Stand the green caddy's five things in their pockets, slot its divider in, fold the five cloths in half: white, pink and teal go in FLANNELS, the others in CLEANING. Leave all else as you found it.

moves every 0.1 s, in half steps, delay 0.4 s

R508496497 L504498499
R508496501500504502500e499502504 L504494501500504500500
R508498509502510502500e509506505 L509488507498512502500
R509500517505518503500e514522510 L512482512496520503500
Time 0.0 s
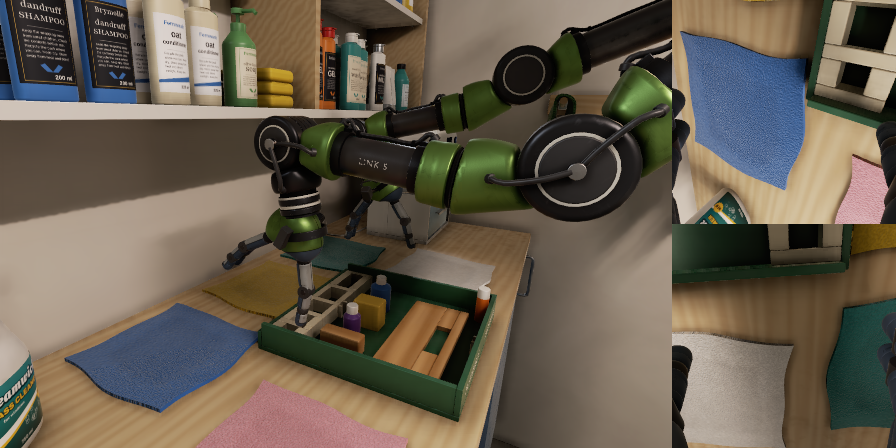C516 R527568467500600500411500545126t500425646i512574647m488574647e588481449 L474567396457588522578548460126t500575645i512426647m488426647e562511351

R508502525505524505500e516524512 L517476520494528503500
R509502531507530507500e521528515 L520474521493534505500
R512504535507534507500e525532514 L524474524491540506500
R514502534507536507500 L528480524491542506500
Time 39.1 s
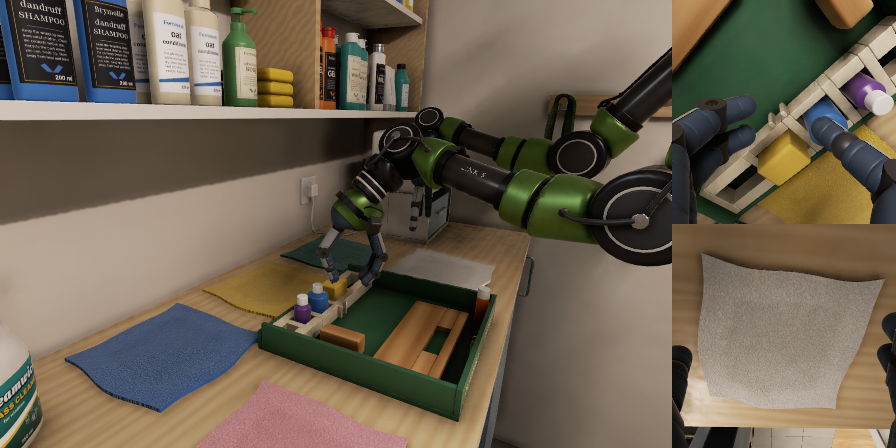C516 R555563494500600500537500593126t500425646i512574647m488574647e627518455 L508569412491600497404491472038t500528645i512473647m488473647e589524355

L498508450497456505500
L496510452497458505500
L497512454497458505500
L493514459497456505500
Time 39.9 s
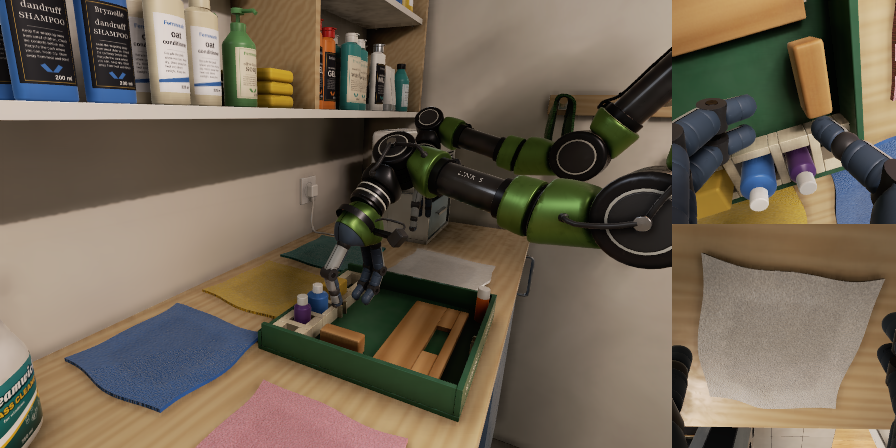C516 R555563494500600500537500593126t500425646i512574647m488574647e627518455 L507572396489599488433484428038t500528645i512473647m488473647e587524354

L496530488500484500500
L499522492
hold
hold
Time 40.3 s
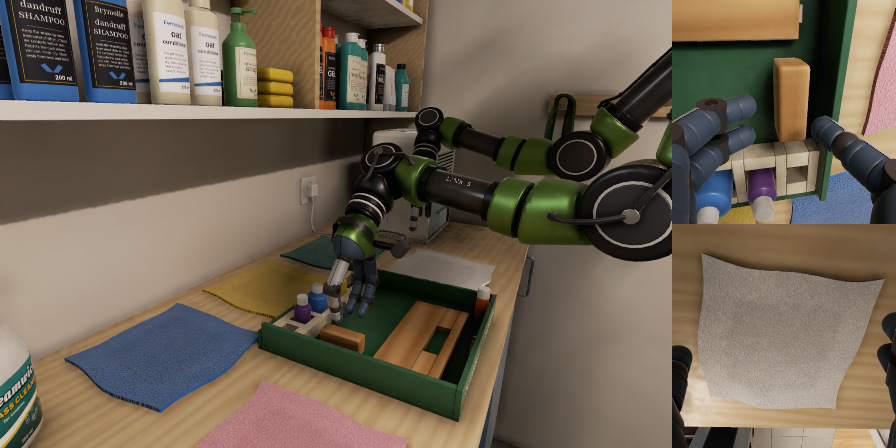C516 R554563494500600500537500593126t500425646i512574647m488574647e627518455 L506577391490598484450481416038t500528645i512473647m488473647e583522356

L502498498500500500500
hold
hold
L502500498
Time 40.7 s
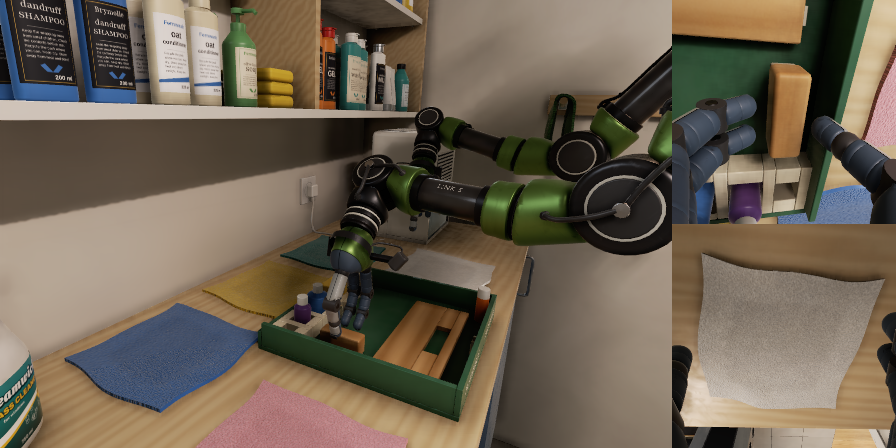C516 R555563494500600500537500593126t500425646i512574647m488574647e627518455 L506580391491598484453481414038t500528645i512473647m488473647e582521356

L502502498
L502506500
L502508500
L502510500
L502512498
L502512498
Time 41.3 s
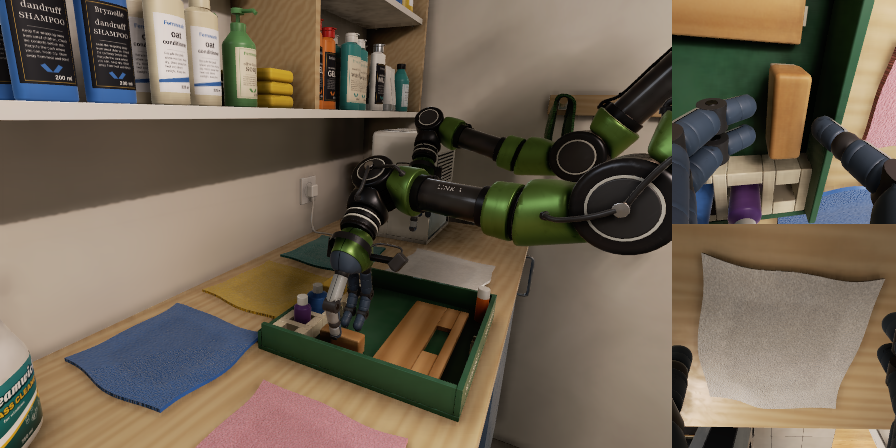C516 R555563494500600500537500593126t500425646i512574647m488574647e627518455 L506580390491598483453481414038t500528645i512473647m488473647e582521356

L502512498
L500510498
L502508498
L502504498
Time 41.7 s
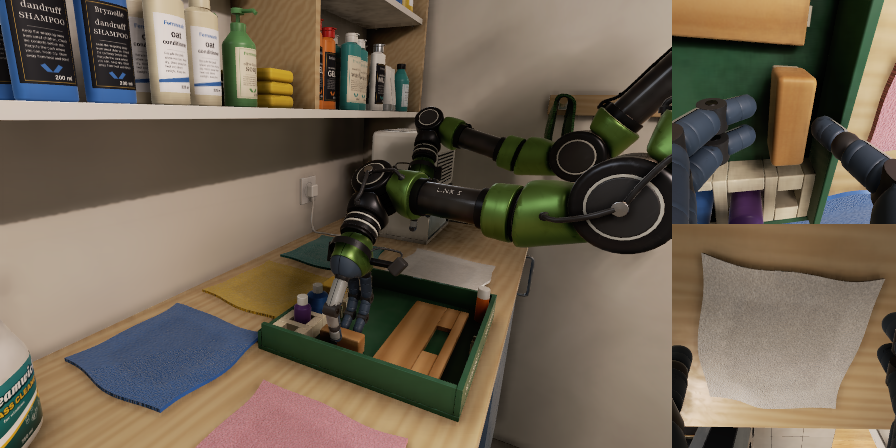C516 R555563494500600500537500593126t500425646i512574647m488574647e627518455 L506583391491598483453481414038t500528645i512473647m488473647e582521356

hold
hold
hold
Lt500496500i500505500m500505500
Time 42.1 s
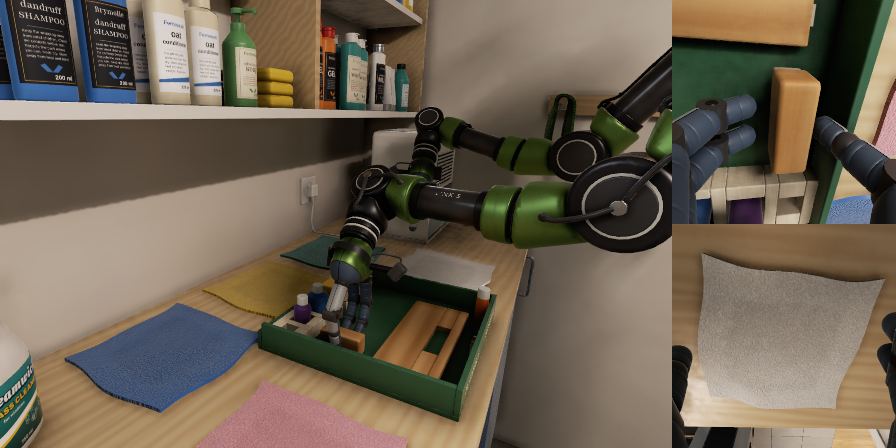C516 R554563494500600500537500593126t500425646i512574647m488574647e627518455 L506584391491598483453481414038t500528645i512473647m488473647e582521356

hold
Lt500496500i500505500m500505500
Lt500496500i500505500m500505500
Lt500496500i500505500m500505500
Lt500496500i500505500m500505500
Lt500496500i500505500m500505500
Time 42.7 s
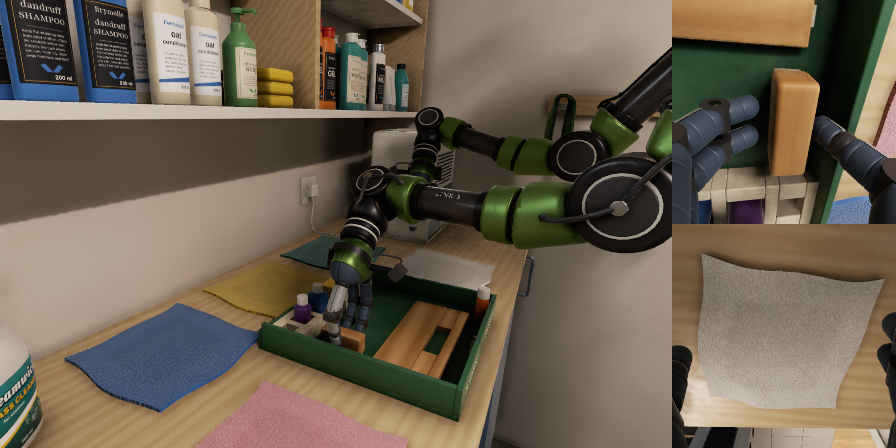C516 R555563494500600500537500593126t500425646i512574647m488574647e627518455 L506584391491598483453481414030t500524645i512477646m488477647e582521356

Lt500499500i500501500m500501500
Lt500495498i500504498m500504498
Lt500490496i500507497m500507497
Lt500489496m500508497
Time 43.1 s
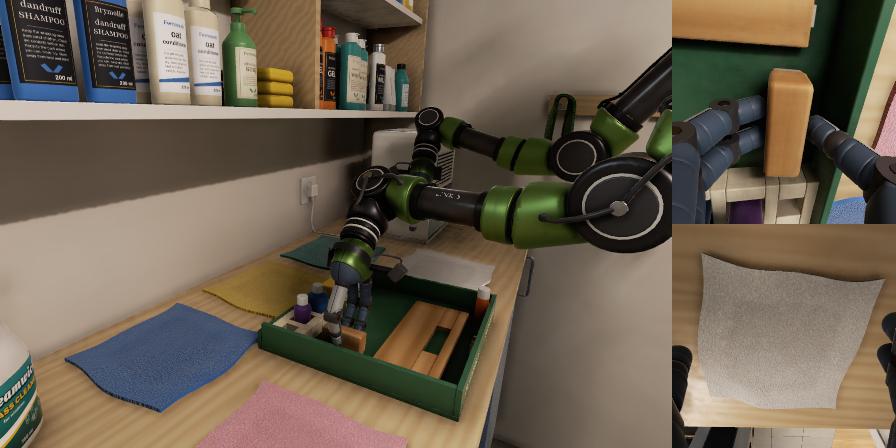C516 R555563494500600500537500593126t500425646i512574647m488574647e627518455 L506584391491598483453481414024t500522645i512481647m488481647e582521356

Li500508498
hold
hold
Li500508497
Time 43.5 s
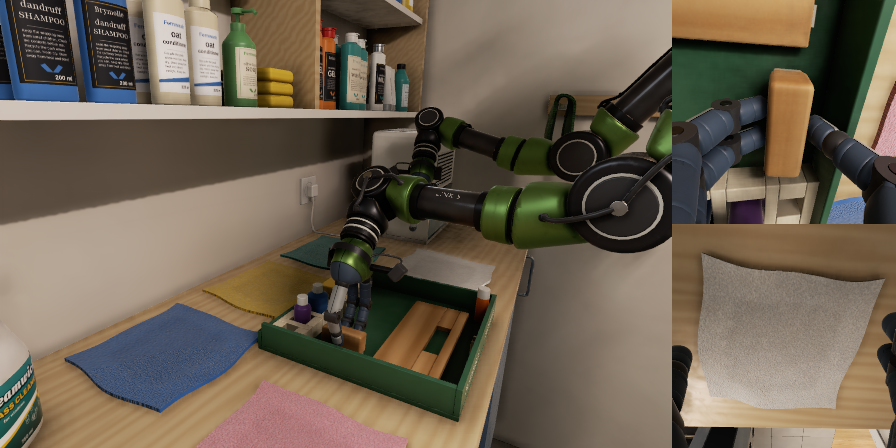C516 R554563494500600500537500593126t500425646i512574647m488574647e627518455 L506584391491598483453481414021t500520645i512482646m488482646e582521356

hold
hold
L502484502500502500500
L505470507500506500500
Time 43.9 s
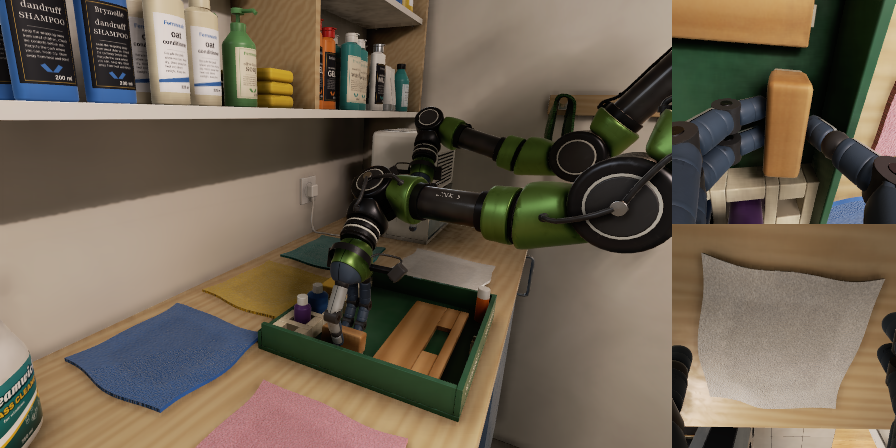C516 R555563494500600500537500593126t500425646i512574647m488574647e627518455 L506584391491598483453481414021t500520645i512482647m488482646e582521356

L510460515500516500500
L513460520500524498500
L517466528501532496500
L518474534501538496500
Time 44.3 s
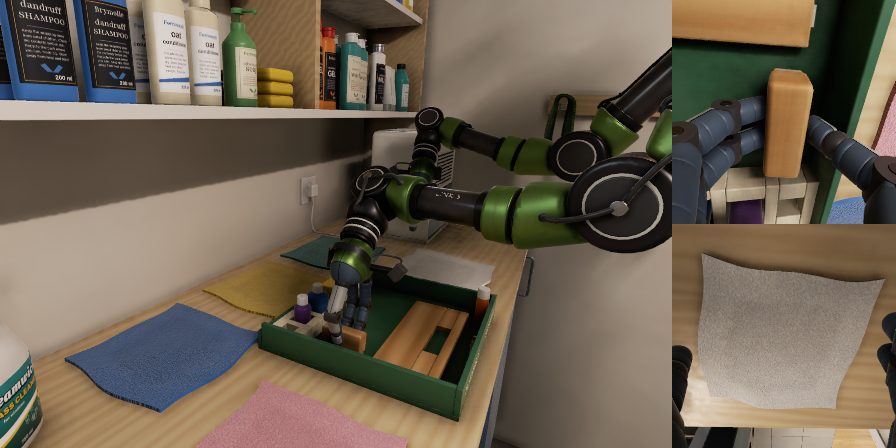C516 R554563494500600500537500593126t500425646i512574647m488574647e627518455 L506582391491598483452481414021t500520645i512482646m488482646e582521356

L520480539501542496500
L521482541501544496500
L521486543503542493500
L521488543503542493500
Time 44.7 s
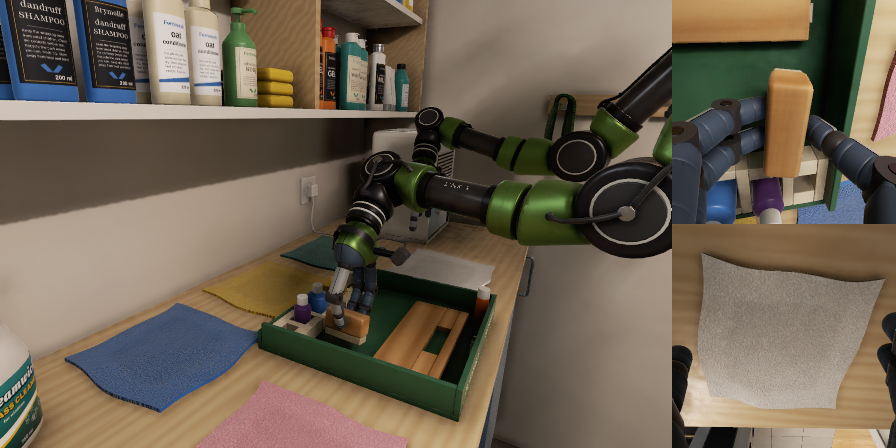C516 R555563494500600500537500593126t500425646i512574647m488574647e627518455 L508577396490598485438482423021t500520645i512482646m488482646e586522356

L521490543503542495500
L521492545501542496500
L519496545501542496500
L519498545503542495500
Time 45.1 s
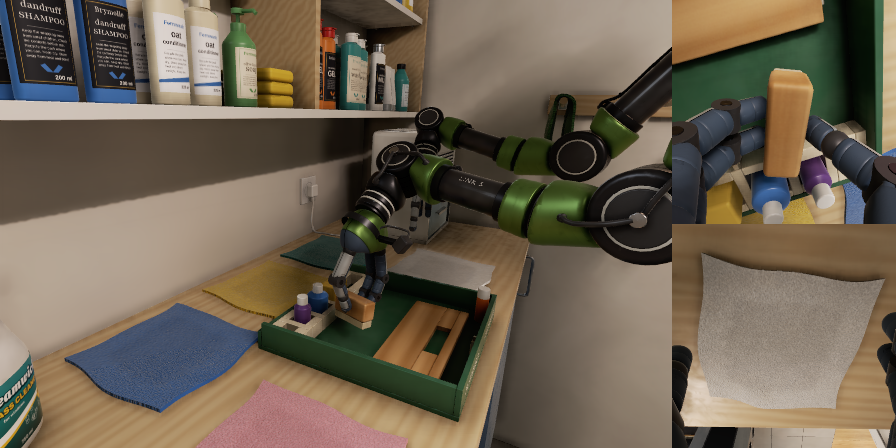C516 R555563494500600500537500593126t500425646i512574647m488574647e627518455 L511574402490599488422485439021t500520645i512482646m488482646e589524355

L520498547503544495500
L518498550503544495500
L516498552503542495500
L517498554503542495500
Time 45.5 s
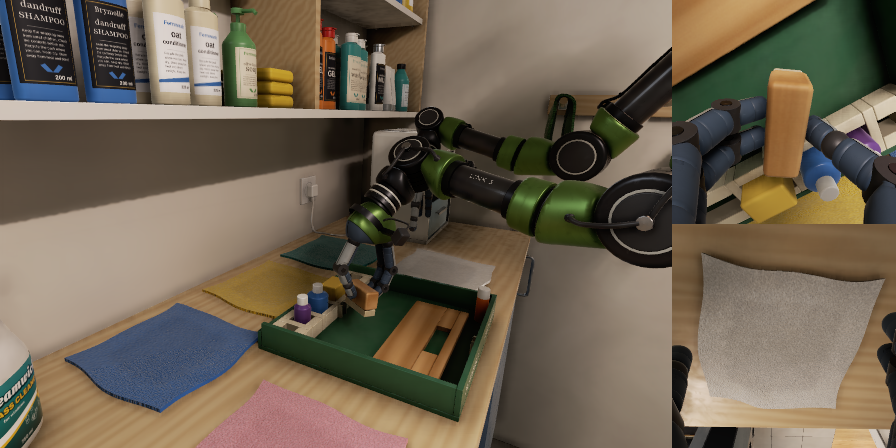C516 R555563494500600500537500593126t500425646i512574647m488574647e627518455 L515574411491599492408488462021t500520645i512482646m488482646e591525356

L515498554503542495500
L513498555501542496500
L509498555501542496500
L507498556503542495500
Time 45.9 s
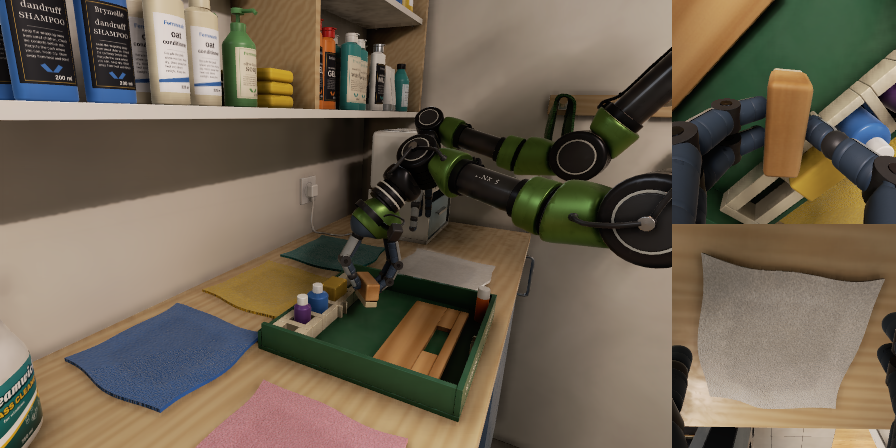C516 R555563494500600500537500593126t500425646i512574647m488574647e627518455 L518574420492600495401491486021t500520645i512482646m488482646e592525357

L503498556503542495500
L499498555503542493500
L487500559503542493500
L474500563503538495500
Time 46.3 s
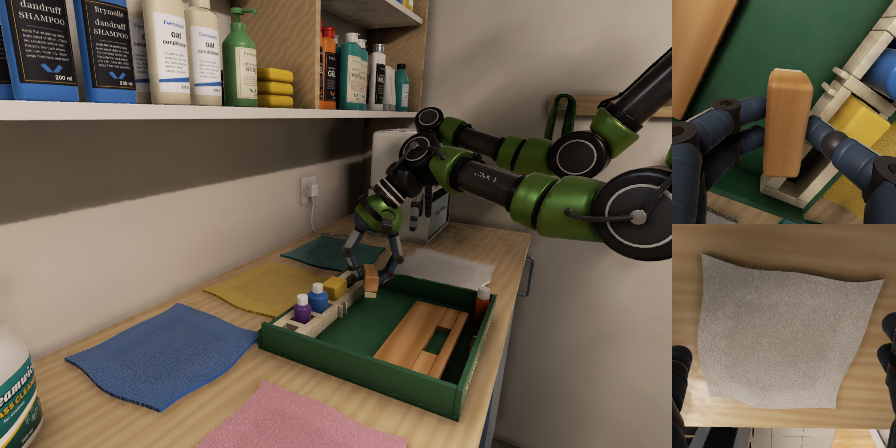C516 R555563494500600500537500593126t500425646i512574647m488574647e627518455 L519574429494600497401494508021t500520645i512482646m488482646e592523360

L463506559504534497500
L460508551502528498500
L463514534502520498500
L471516521502514498500
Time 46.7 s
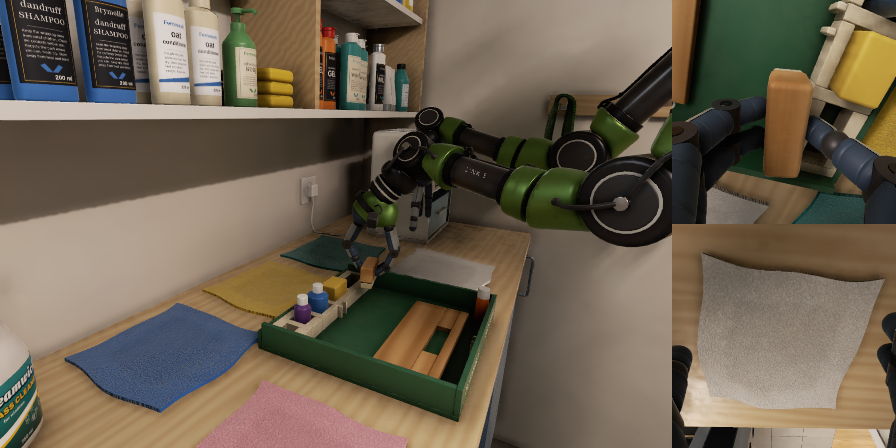C516 R555563494500600500537500593126t500425646i512574647m488574647e627518455 L518574441497600500406497535021t500520645i512482646m488482646e587519365

L483514507
L494506501
hold
hold
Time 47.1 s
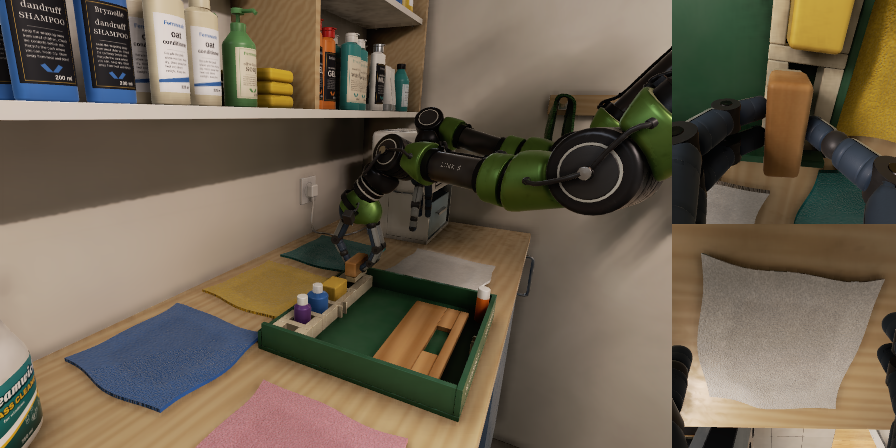C516 R554563494500600500537500593126t500425646i512574647m488574647e627518455 L511576448499600500412499547021t500520645i512482646m488482646e581512371

hold
L502500498
L501502496
L503504495
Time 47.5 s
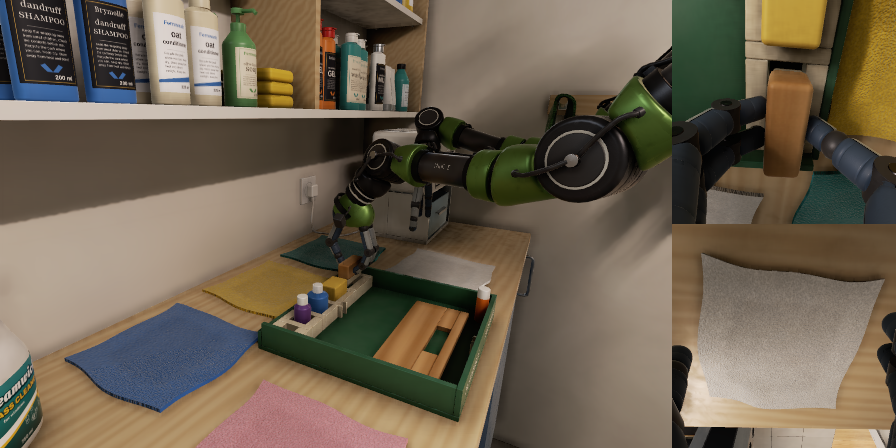C516 R555563494500600500537500593126t500425646i512574647m488574647e627518455 L510577449499600501412499548021t500520645i512482646m488482646e580511372

L503506495
L503508495
L502510498
L502510498
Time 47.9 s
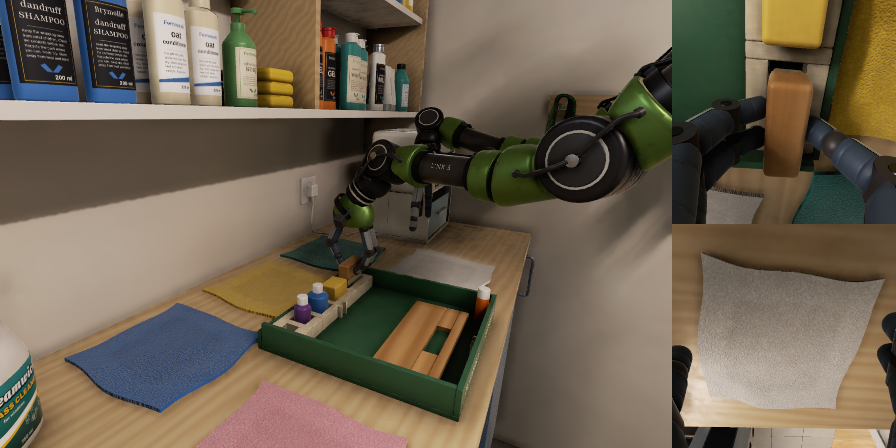C516 R555563494500600500537500593126t500425646i512574647m488574647e627518455 L510578449499600501412499548021t500520645i512482646m488482646e580511372

L502510498
L502510498
L502510498
L501510496
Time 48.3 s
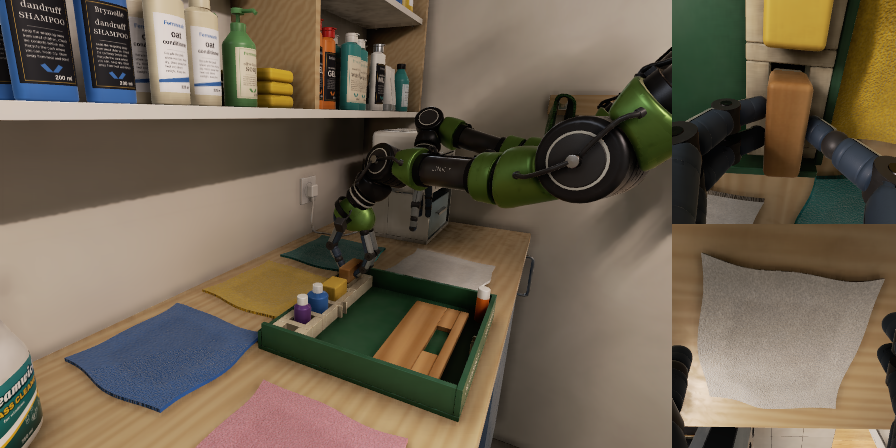C516 R555563494500600500537500593126t500425646i512574647m488574647e627518455 L511580449499600501412499548021t500520645i512482646m488482646e580511372

L501508496
L501506496
L500502498
hold
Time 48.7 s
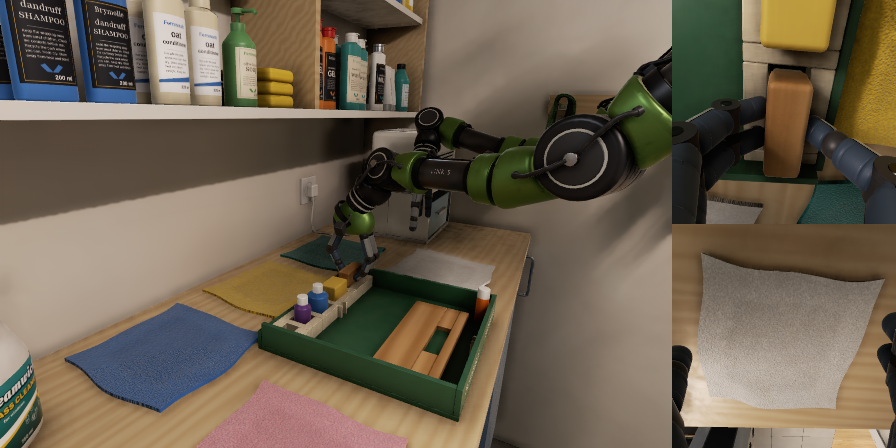C516 R555563494500600500537500593126t500425646i512574647m488574647e627518455 L511582449499600501412499548021t500520645i512482646m488482646e580510372

L502500498
hold
hold
Lt500495499i500504499m500504499
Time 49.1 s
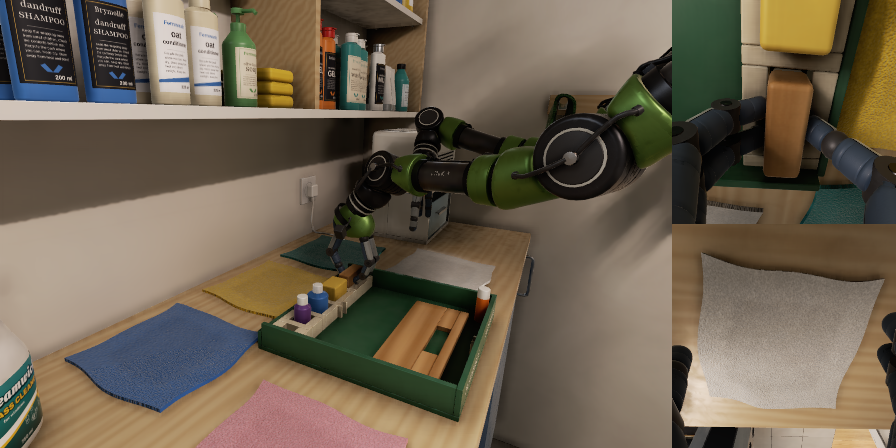C516 R555563494500600500537500593126t500425646i512574647m488574647e627518455 L511583449499600501412499548021t500520645i512482646m488482646e579510373

L502498498t500499500i500500501m500500501
Lt500501500i500498500m500498500
Lt500503500i500497500m500497500
Lt500504500i500496500m500496500
L501498496t500508500i500490500m500490500
Lt500508500i500488500m500488500
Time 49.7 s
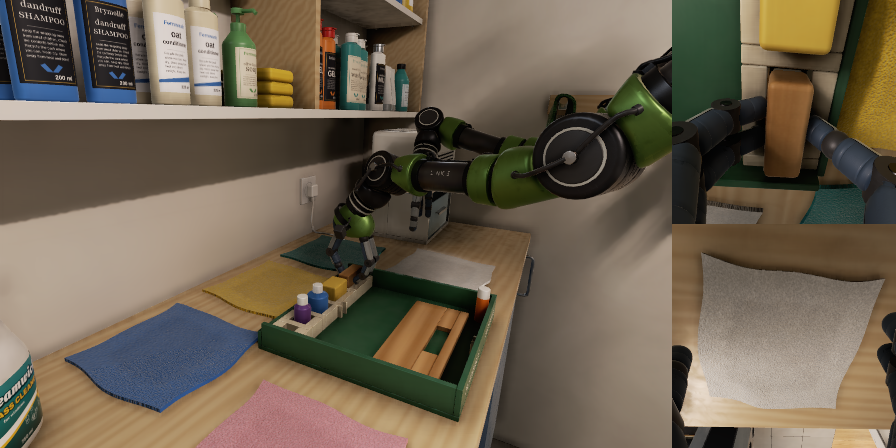C516 R555563494500600500537500593126t500425646i512574647m488574647e627518455 L510583449499600501412499548023t500522645i512481647m488481647e579510373

Lt500505500i500488500m500488500
Li500491500m500491500
hold
Li500500501m500501500
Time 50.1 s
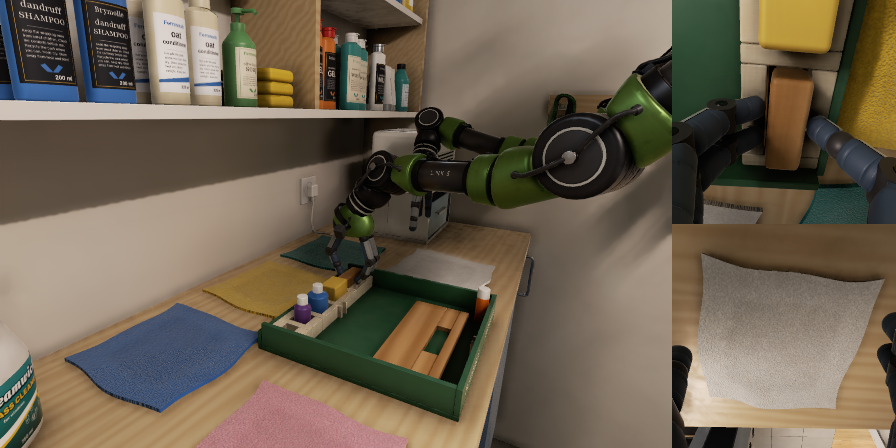C516 R555563494500600500537500593126t500425646i512574647m488574647e627518455 L511583449499600501412499548034t500527645i512476646m488476646e579510373

Li500503500m500504500
L504488497i500504500
L505470495
L517450489i500502500
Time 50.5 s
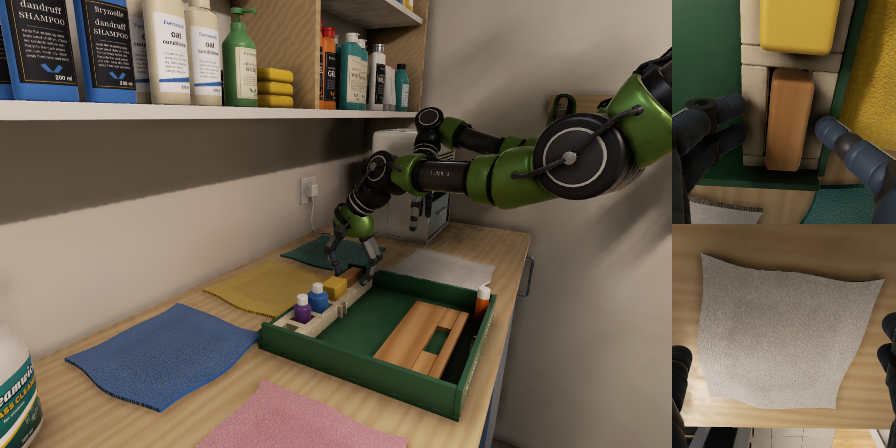C516 R555563494500600500537500593126t500425646i512574647m488574647e627518455 L510583449499600501412499548048t500531645i512465646m488466646e579510372

L533436480500496500500
L556438471500492500500
L577448461498488500500
L594462453498488498500
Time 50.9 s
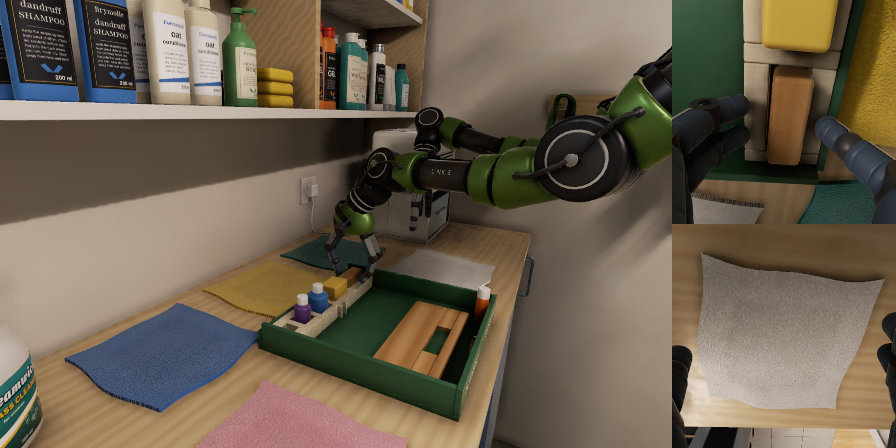C516 R555563494500600500537500593126t500425646i512574647m488574647e627518455 L511579448499600501412498548044t500531645i512469647m488469646e580512371

L603472449498488498500
L605480447498488498500
L607488448500488498500
L607492446500488498500
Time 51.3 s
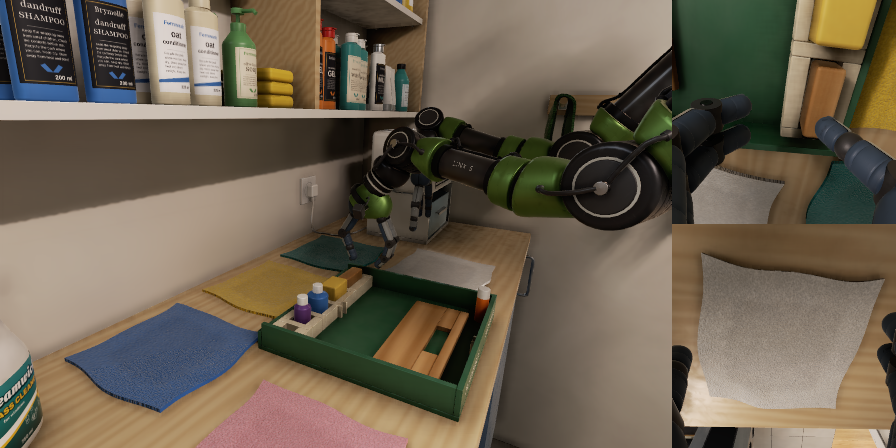C516 R555563494500600500537500593126t500425646i512574647m488574647e627518455 L522570443499600501410498544044t500531645i512470647m488470646e589520364

L607496446500488498500
L605496447498488498500
L605498449498488498500
L601498449500488498500
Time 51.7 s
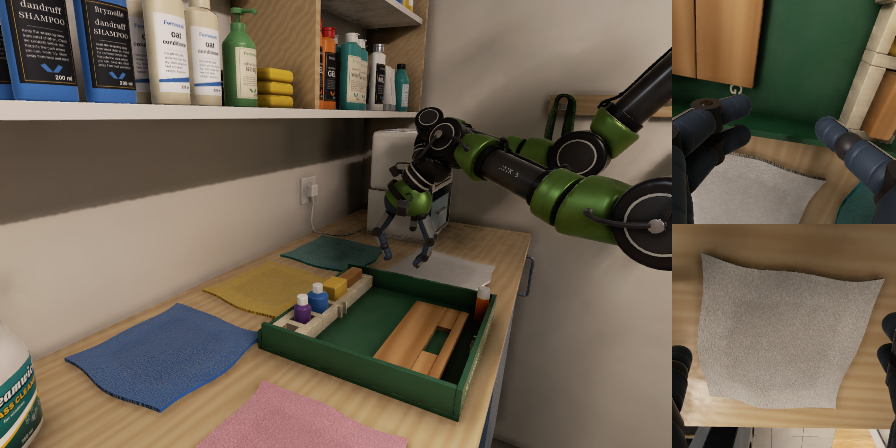C516 R555563494500600500537500593126t500425646i512574647m488574647e627518456 L542567433499600501407499536044t500531645i512470647m488470646e600528354

L594498453500490500500
L579498459500492500500
L562500468500494500500
L543500477
